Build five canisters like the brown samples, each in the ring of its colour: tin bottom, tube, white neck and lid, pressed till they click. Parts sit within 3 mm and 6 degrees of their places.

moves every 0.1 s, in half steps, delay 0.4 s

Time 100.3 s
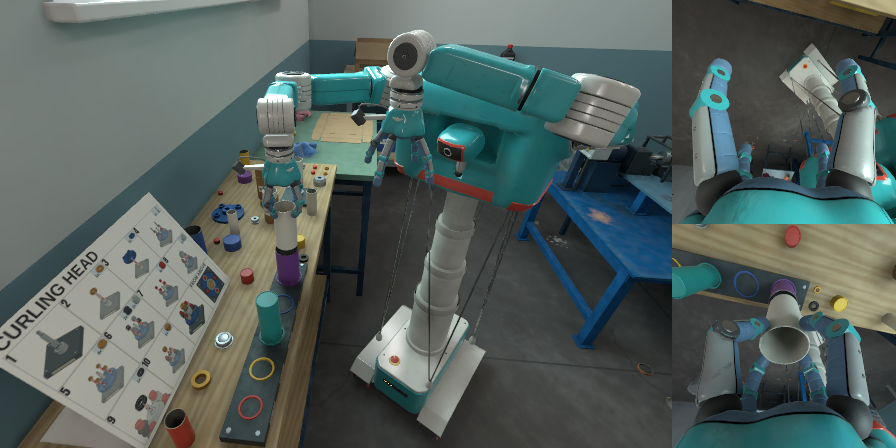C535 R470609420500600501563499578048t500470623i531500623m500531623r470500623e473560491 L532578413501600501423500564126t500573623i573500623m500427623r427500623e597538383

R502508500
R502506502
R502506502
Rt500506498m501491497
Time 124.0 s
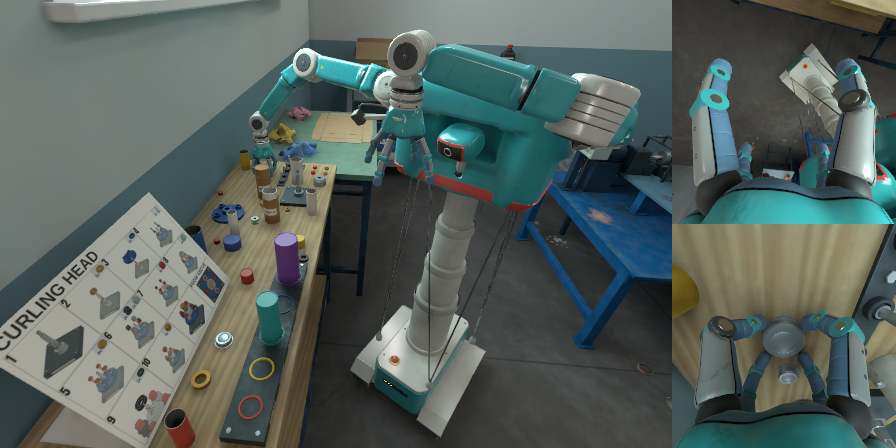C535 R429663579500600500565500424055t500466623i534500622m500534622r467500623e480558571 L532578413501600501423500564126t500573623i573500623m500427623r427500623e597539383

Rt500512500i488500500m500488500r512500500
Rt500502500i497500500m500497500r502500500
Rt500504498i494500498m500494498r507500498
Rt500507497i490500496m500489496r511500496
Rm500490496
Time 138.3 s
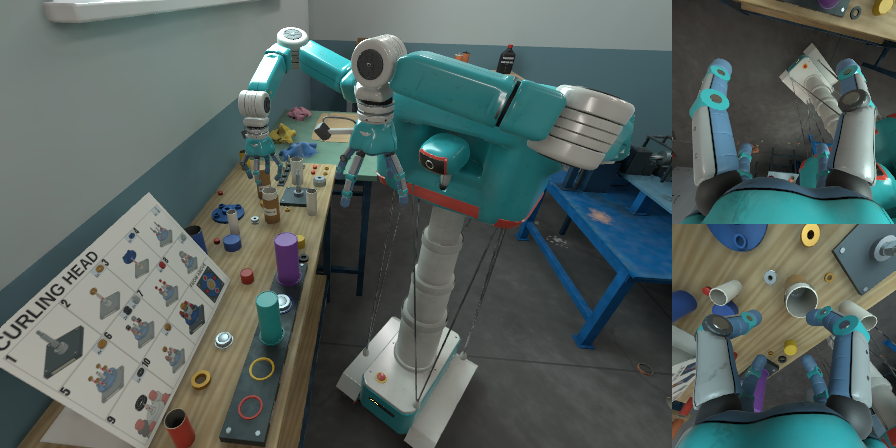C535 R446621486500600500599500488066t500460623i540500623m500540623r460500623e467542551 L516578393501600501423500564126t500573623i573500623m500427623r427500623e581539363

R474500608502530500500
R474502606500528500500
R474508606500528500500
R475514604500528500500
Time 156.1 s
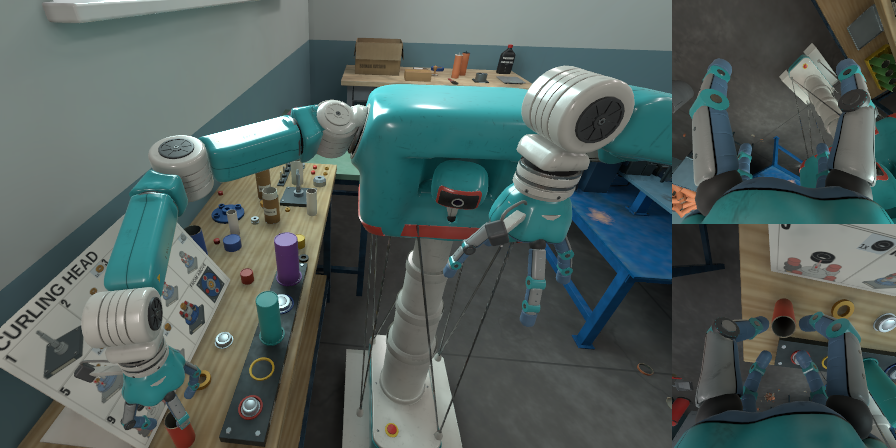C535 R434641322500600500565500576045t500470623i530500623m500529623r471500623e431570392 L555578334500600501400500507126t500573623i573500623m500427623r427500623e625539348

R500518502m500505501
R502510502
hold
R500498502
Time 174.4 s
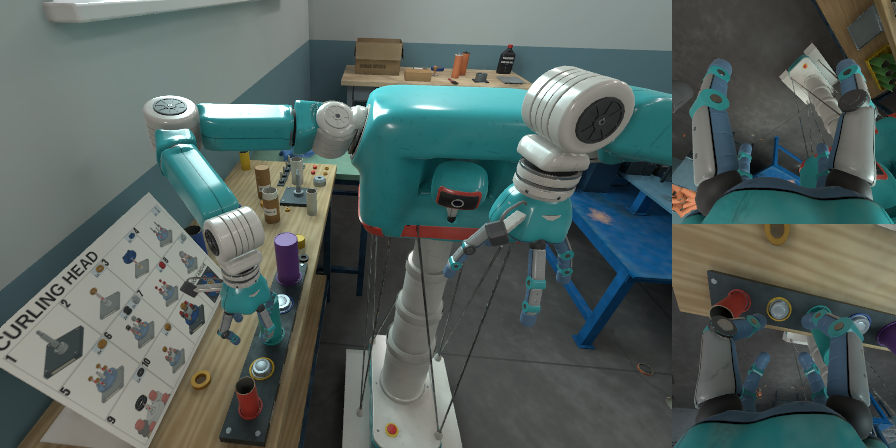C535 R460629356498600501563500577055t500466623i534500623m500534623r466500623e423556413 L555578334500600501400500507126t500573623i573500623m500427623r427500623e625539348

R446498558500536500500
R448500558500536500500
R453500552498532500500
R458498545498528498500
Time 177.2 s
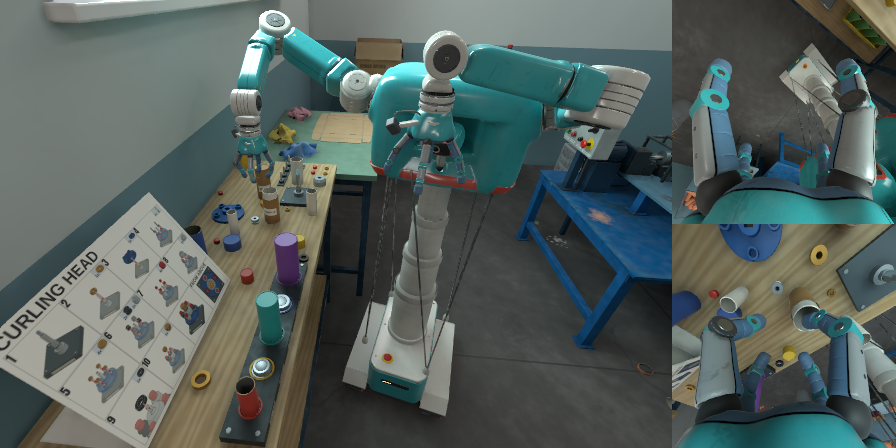C535 R441621495500600500600500496055t500466623i534500623m500534623r466500623e454532550 L543577411500600501407500536126t500573623i573500623m500427623r427500623e615539401

B478499462
B489499470
R499500496 L499498496
R499500494
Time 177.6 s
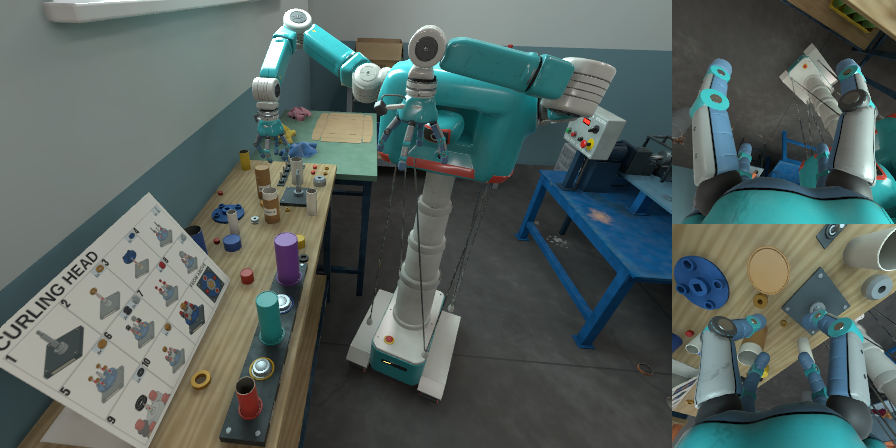C535 R449621527500600500599500486055t500466623i534500623m500534623r466500623e468532584 L542578434500600501411500545126t500573623i573500623m500427623r427500623e612539418

R501496494 L502498496
hold
hold
hold
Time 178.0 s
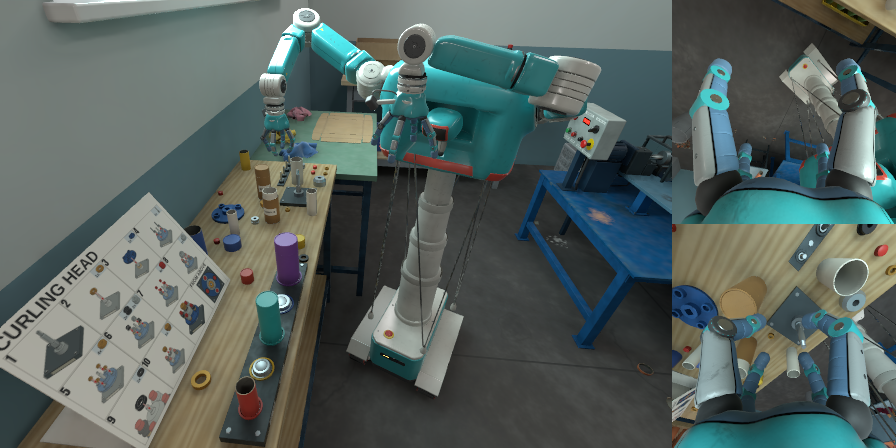C535 R451621539500600500598500480055t500466623i534500623m500534623r466500623e475532597 L539578440500600501413500550126t500573623i573500623m500427623r427500623e608539422

hold
hold
hold
R499498504i499500500m500499500 B500500500
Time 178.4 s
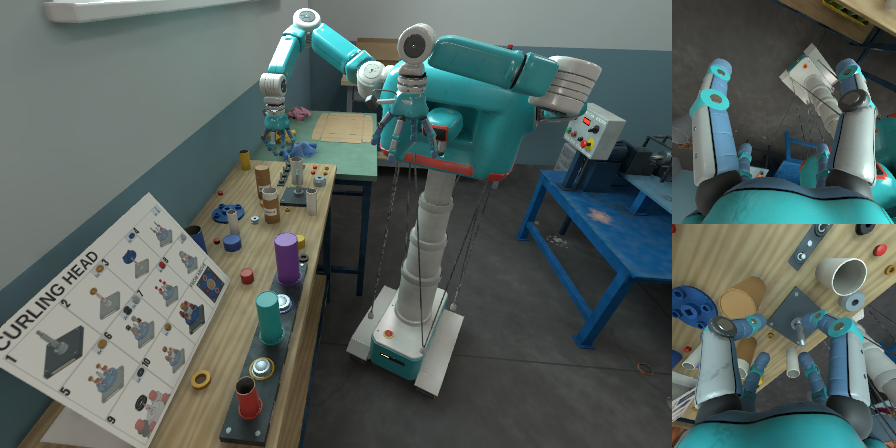C535 R452621539500600500598500480055t500466623i534500623m500534623r466500623e475532597 L539578440500600501414500550126t500573623i573500623m500427623r427500623e608539422

R491498511500504500500t500502500i496500499m500496499r503500500
R481498524500508500500t500506499i490500498m500491498r509500498
R469498538500514502500t500501500i497500500m500498500r502500500
R459498551500518502500i502500501m500502501r498500501
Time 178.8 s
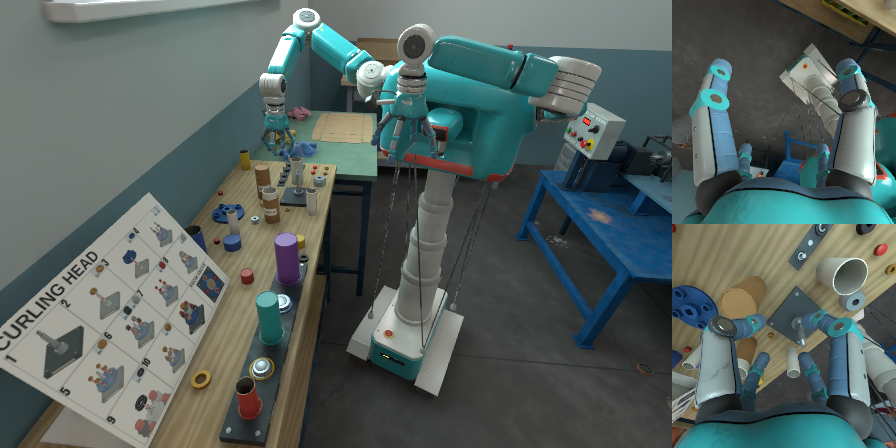C535 R452621539500600500598500480055t500466623i534500623m500534623r466500623e475532597 L539578440500600501414500550126t500573623i573500623m500427623r427500623e608539422

R448498564500522502500i505500501r496500501
R440498573500524502500
R436498577500526502500
R436498577500526502500
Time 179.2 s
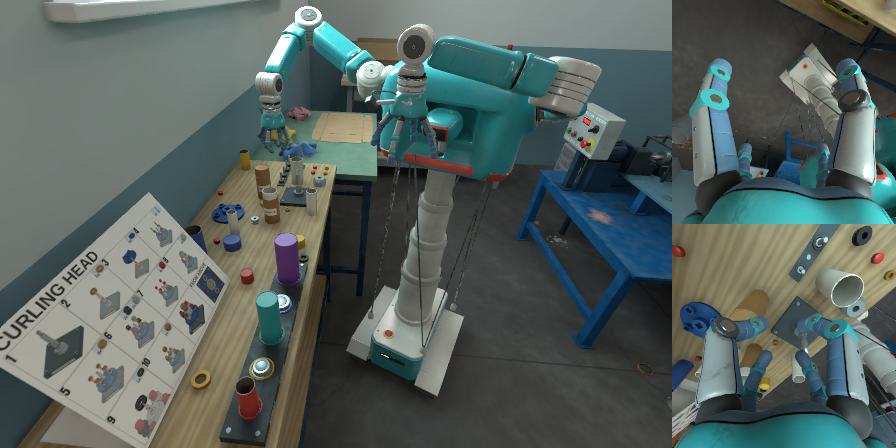C535 R448621543500600500597500474046t500469622i528500622m500529622r471500622e477531599 L539578440500600501414500550126t500573623i573500623m500427623r427500623e608539422

R436500577500526502500
R436502577500526502500e494514503
R436504575500526502500
R436510575500526502500
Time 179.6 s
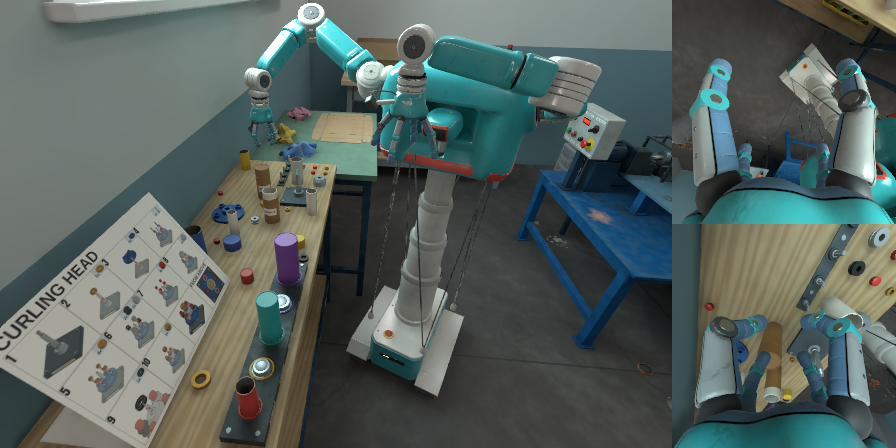C535 R435621558499600500590501457051t500467623i533500623m500532623r467500623e480529600 L539578440500600501414500550126t500573623i573500623m500427623r427500623e608539422

R438518575500526502500
R441526569498524502500
R451536556500520502500
R464542542500514502500
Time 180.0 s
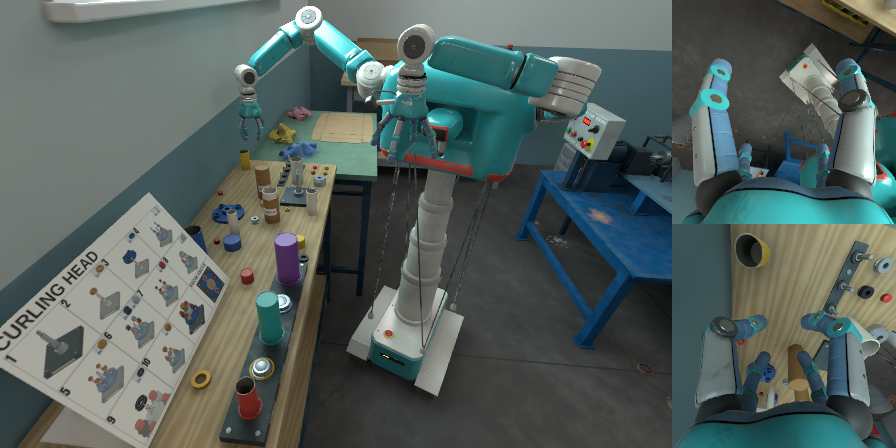C535 R419622577497600500579502438051t500467623i533500623m500532623r467500623e479531601 L539578440500600501414500550126t500573623i573500623m500427623r427500623e608539422

R481540526500508502500
R490534513
R498524504502502500500
R500514502
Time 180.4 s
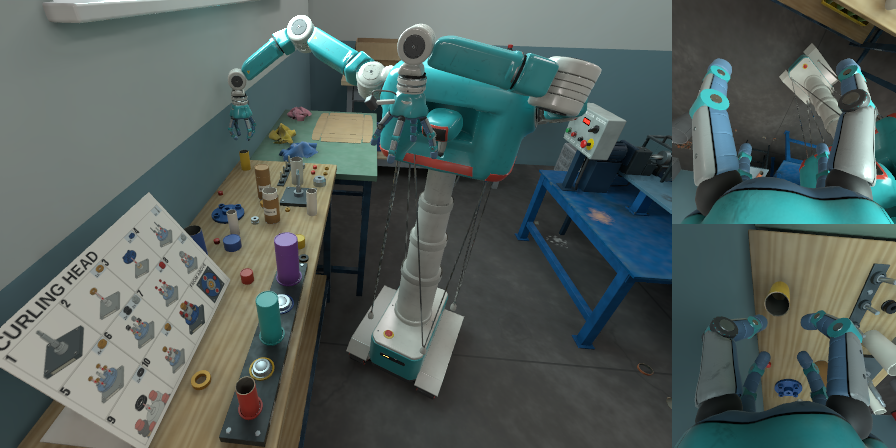C535 R408629591497600499567502426051t500467623i533500623m500532623r467500623e472537597 L539578440500600501414500550126t500573623i573500623m500427623r427500623e608539422

R502506500
R502502500
hold
hold
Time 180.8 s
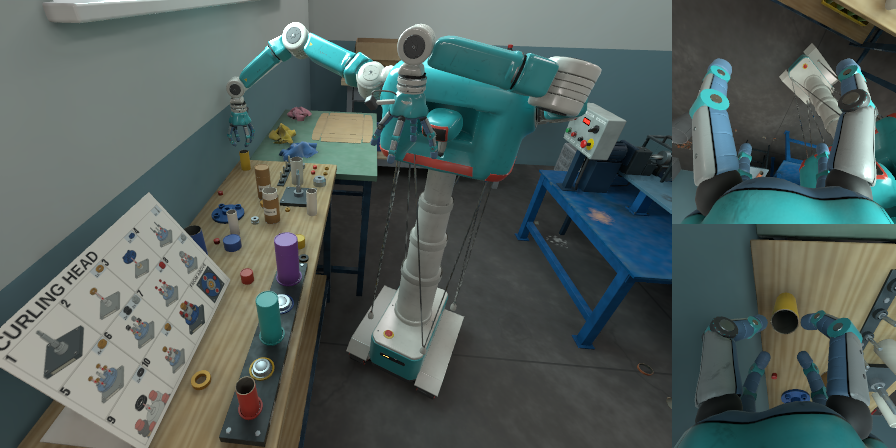C535 R406635593496600500565502424051t500467623i533500623m500532623r467500623e468542594 L539578440500600501414500550126t500573623i573500623m500427623r427500623e608539422

hold
R499512504
R501530504
R501544504
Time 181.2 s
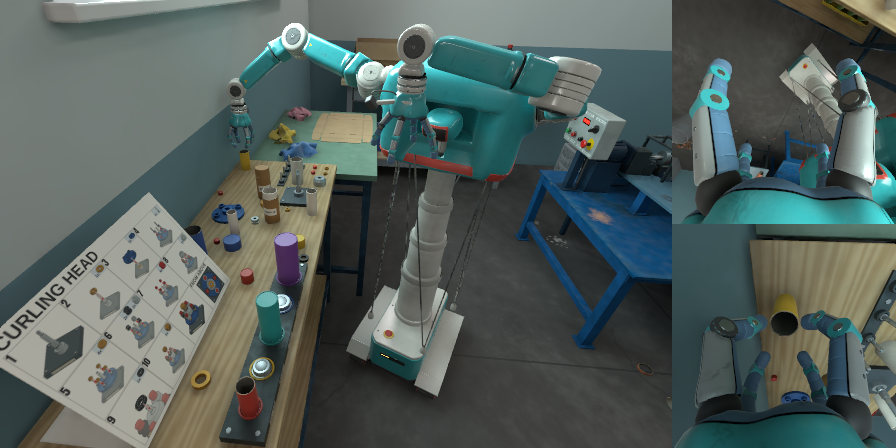C535 R406636593496600500565502424051t500467623i533500623m500532623r467500623e468543594 L539578440500600501414500550126t500573623i573500623m500427623r427500623e608539422

R501548504
R500542502
R500530500
R502518500
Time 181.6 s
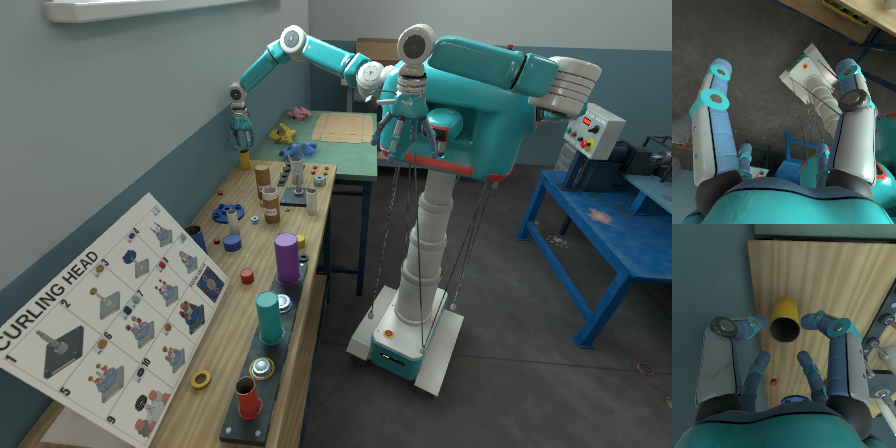C535 R406640594496600500565502424051t500467623i533500623m500532623r467500623e467544593 L539578440500600501414500550126t500573623i573500623m500427623r427500623e608539422

R500508500
R500502500
hold
hold
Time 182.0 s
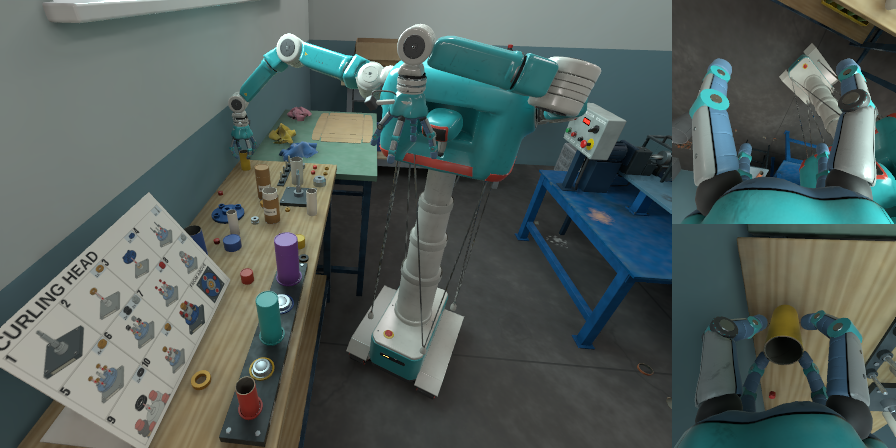C535 R406650594497600500565502424051t500467623i533500623m500532623r467500623e464550590 L539578440500600501414500550126t500573623i573500623m500427623r427500623e608539422

hold
Rt500508500i491500500m500491500r508500500
Rt500511500i488500500m500488500r512500500
Rt500511500i488500500m500488500r512500500
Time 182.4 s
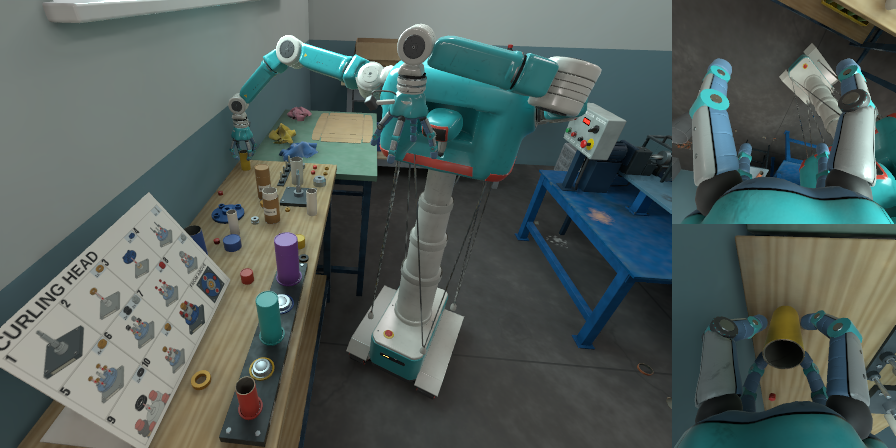C535 R406650594496600500565503424051t500467623i533500623m500532623r467500623e463551589 L539578440500600501414500550126t500573623i573500623m500427623r427500623e608539422

Rt500503499i494500498m500494498r505500498
Rt500508496i487500494m500486494r511500495
Rt500514493i479500489m500478488r520500490
Rt500516492i476500487m500476487r523500488
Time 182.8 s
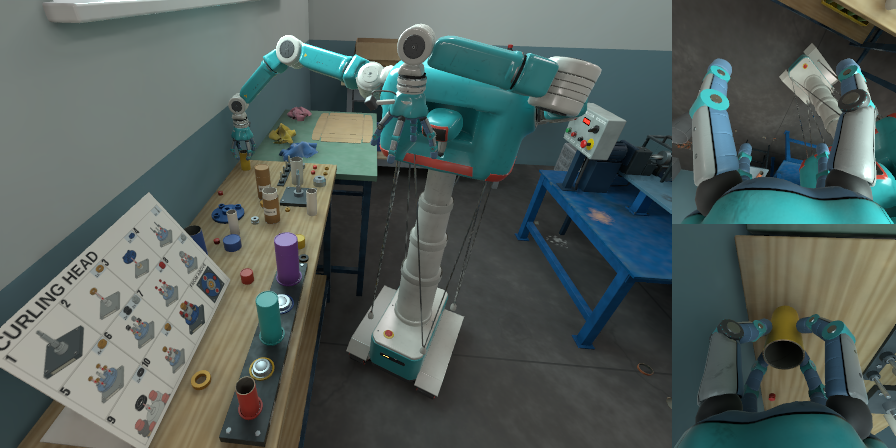C535 R406650594496600500565502424037t500475623i526500624m500525624r474500623e463551589 L539578440500600501414500550126t500573623i573500623m500427623r427500623e608539422

hold
Rt500516493
Ri476500488m500476488r523500489
Rt500516492i476500487m500476487r523500488
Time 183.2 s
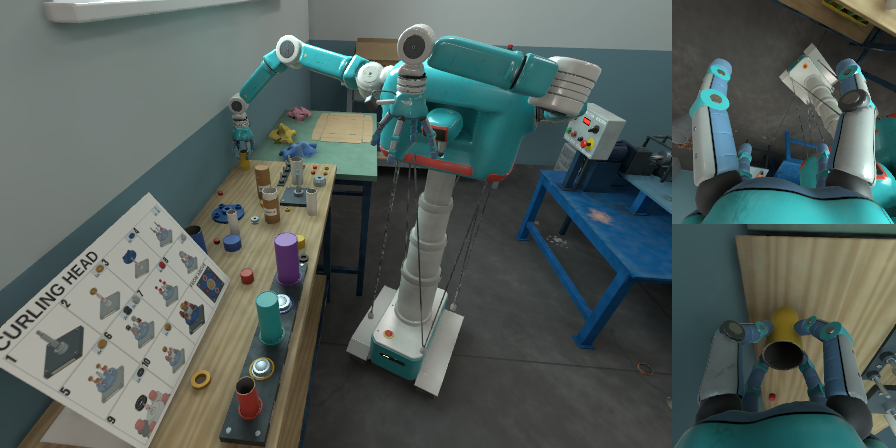C535 R406650594496600500565502424034t500476622i524500623m500523623r476500623e463551589 L539578440500600501414500550126t500573623i573500623m500427623r427500623e608539422

R502490502t500517492i475500487m500475487r524500488
R502474500
R502454498
R502436498
R507422495498496500500
R510408485498494500500
R515402476500492500500
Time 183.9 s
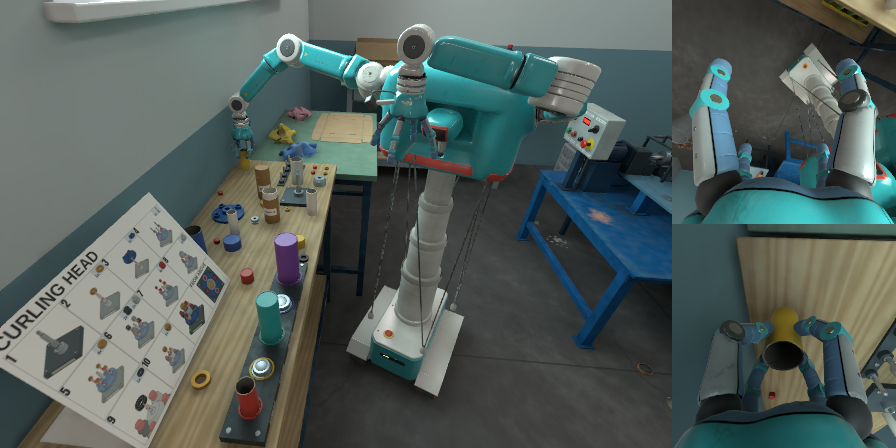C535 R406648594496600500565502424033t500477622i523500622m500523623r477500622e464549590 L539578440500600501414500550126t500573623i573500623m500427623r427500623e608539422

R522402467500488500500e542460532
R528410453500482498500
R534422442500478498500
R541438433502476498500
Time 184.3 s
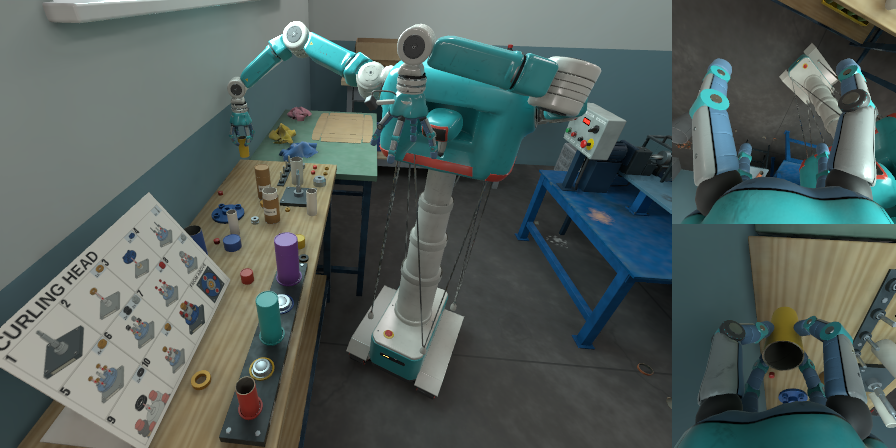C535 R407632592496600499567502426033t500477622i523500622m500523623r477500622e470540595 L539578440500600501414500550126t500573623i573500623m500427623r427500623e608539422

R544450423500474500500
R547464415500470500500
R550478412500468498500
R552488412500470498500
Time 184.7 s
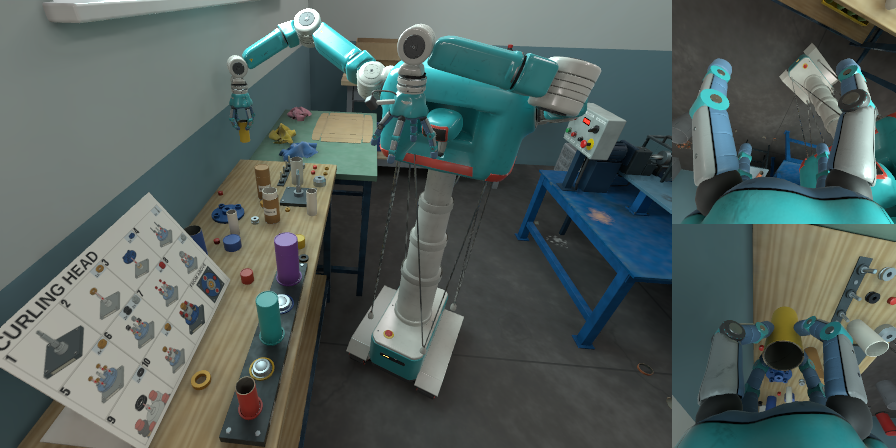C535 R413614582497600500576502435033t500477622i523500622m500523623r477500622e478532600 L539578440500600501414500550126t500573623i573500623m500427623r427500623e608539422

R552494410500470498500
R550496410500468498500
R550496410500468498500
R550496412500468498500
